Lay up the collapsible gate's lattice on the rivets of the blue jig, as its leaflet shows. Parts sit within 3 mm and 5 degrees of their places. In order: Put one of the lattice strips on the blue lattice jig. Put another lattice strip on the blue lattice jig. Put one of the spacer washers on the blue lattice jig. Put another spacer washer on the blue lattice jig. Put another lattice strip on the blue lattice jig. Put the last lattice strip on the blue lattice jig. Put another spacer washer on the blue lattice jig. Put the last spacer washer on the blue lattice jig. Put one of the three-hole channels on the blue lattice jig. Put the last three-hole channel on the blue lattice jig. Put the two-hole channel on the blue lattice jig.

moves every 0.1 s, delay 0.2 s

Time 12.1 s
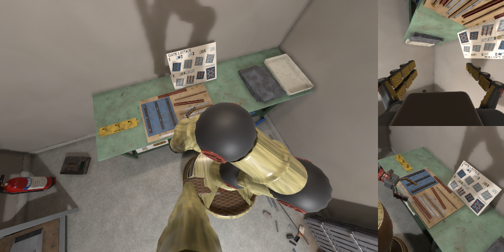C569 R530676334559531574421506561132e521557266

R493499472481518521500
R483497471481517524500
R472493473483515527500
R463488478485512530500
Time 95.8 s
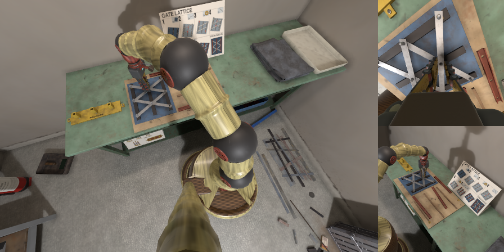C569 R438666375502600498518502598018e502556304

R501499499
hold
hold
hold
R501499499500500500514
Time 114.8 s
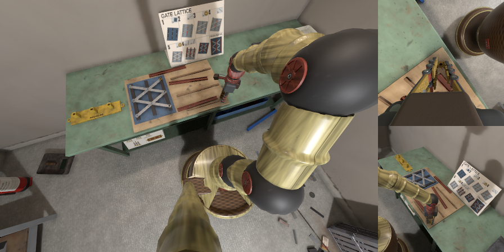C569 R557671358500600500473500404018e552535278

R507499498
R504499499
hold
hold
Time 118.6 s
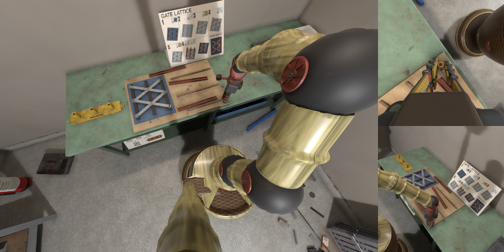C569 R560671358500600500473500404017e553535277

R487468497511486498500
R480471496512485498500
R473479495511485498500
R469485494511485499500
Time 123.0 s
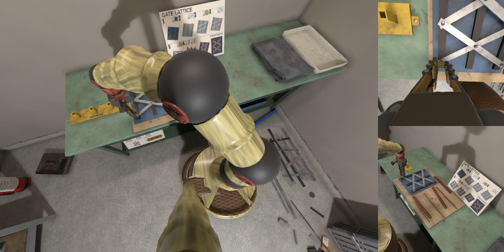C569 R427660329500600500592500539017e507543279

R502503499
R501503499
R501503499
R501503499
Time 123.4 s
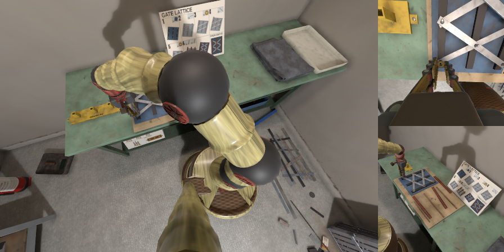C569 R428662329500600500592500539017e507543279

R501503499
R501503499
R501503499
R501503499
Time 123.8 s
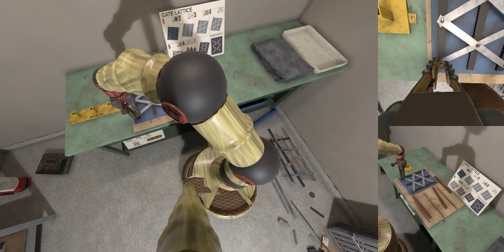C569 R428664328500600500592500539017e506543279

R501502499
R501501499
hold
hold
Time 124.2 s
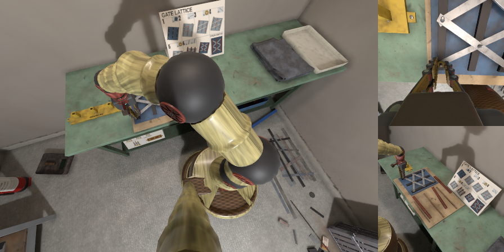C569 R428666328500600500592500539017e505544279

R501498499500500500516
hold
hold
hold
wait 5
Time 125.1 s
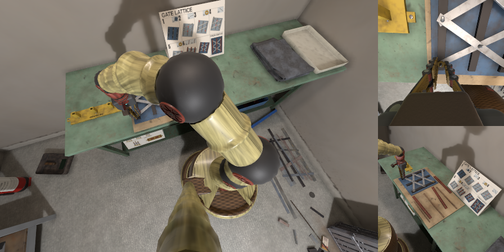C569 R428666328500600500592500539017e505544280

hold
hold
hold
R501496500
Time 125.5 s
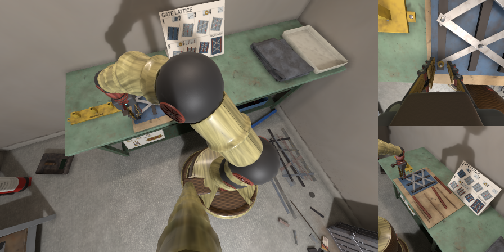C569 R428666328500600500592500539034e505544280

R501487500
R501476500501499501500
R503470501503496506500
R507471504506492510500
R514475510508490512500
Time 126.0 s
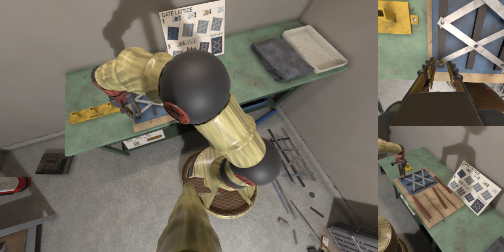C569 R428660329498600501592501540034e507542278

R518480515510490512500
R521487519511490511500
R523492521512490510500
R524495522514490508500
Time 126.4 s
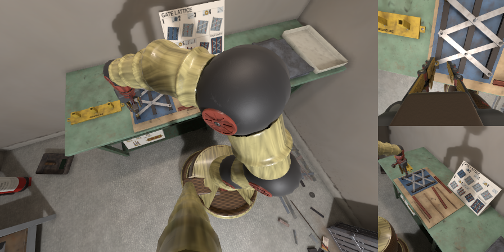C569 R433651334480597512584511553034e521536272

R525496522515490506500
R528497523516490502500
R531498525515489499500
R534498528513488495500
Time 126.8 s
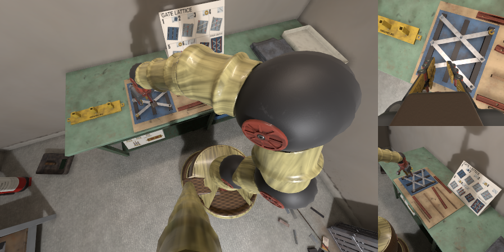C569 R443650344466590527574508567034e533534266

R537499532511487491500
R538498533510487490500
R539498533509487489500
R539498533509487488500
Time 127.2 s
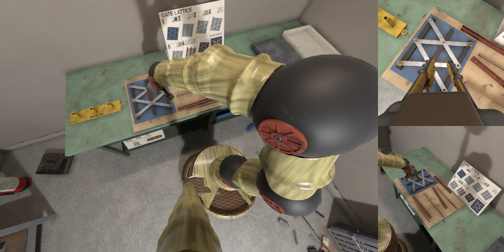C569 R457650357467587536560490579034e538533265

R539498533509487488500
R539498533508487488500
R539498533507487489500
R539499532502487490500
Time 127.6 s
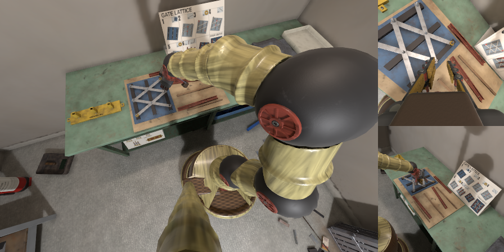C569 R473650371473587541540472587034e539533267

R538500530496486492500
R533500527492486495500
R529501523489487499500
R526503519488487502500
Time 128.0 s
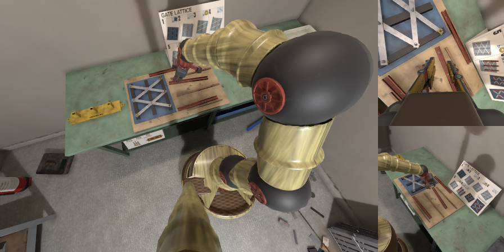C569 R488650384475590535517469593034e540534274

R525505518488487504500
R523508517488487505500
R520510515489488507500
R514513510491490508500
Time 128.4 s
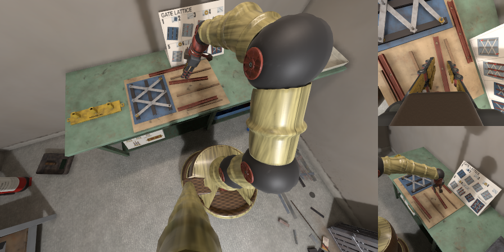C569 R498652392466593513499486599034e541538290

R509512506493492507500
R505510502495494505500
R503507500496496504500
hold
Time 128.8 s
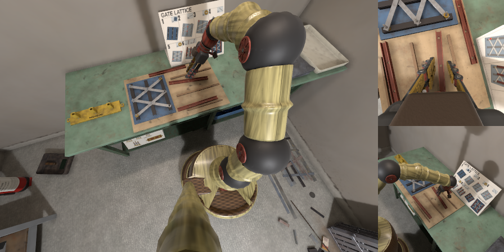C569 R503657396456590496486498599034e544546305

R501500499
hold
hold
R501504500
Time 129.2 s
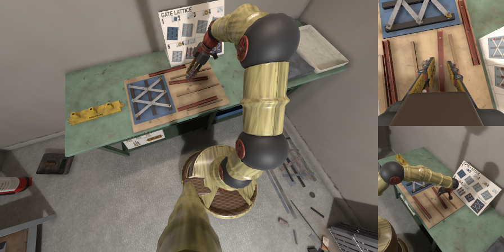C569 R503659396454588492483500599034e545548309

R501509500
R500512499500499500500
R500511499
R501511499
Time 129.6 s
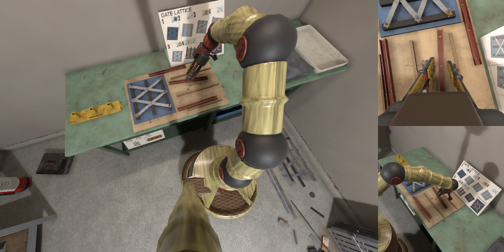C569 R503662397454588492483500599034e545549310

R501510499
R501509499
R501506499
hold
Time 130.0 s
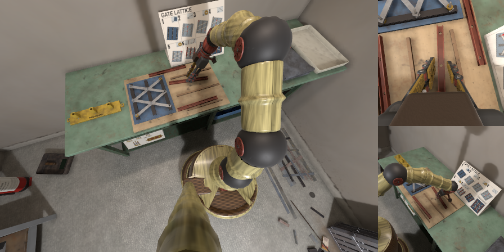C569 R503667396454588492483500598034e544551312

R501499499
hold
hold
R501498499500500500481
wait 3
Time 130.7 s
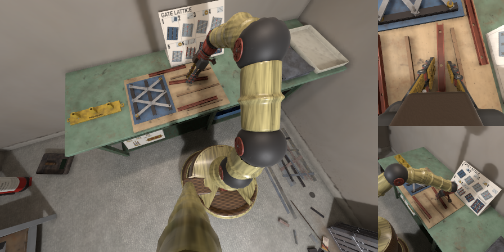C569 R503669396454588492483500598034e544552313

hold
hold
hold
hold
